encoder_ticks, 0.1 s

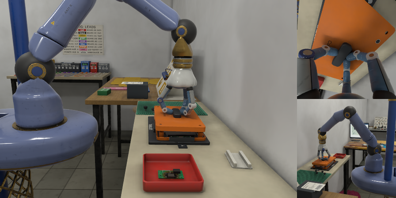R joints -29 30 -40 104 23 54 -20, 509 -11 850, 1 0 -100, 100 0 1, 16, tips 0 -30 132, 4 5 132, -9 6 130. Torso joints 425. Base. Camera 398 -673 1047, 1 98 -22, 100 -1 1
1714,2387,1595,3234,2315,2663,1815,16,0,-30,132,4,5,132,-9,6,130,425,0,0,2048

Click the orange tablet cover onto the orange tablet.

1709,2392,1587,3237,2319,2662,1811,1,0,-22,129,-2,-4,125,-3,2,126,425,0,0,2048
